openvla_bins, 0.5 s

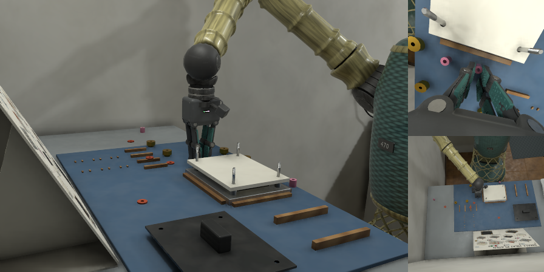R -10 49 1074, -2 97 25, -88 9 -46, 14. Base. Camera 342, 3 -97 -24

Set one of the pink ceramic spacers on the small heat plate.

137 73 89 128 128 129 20 128 128 128
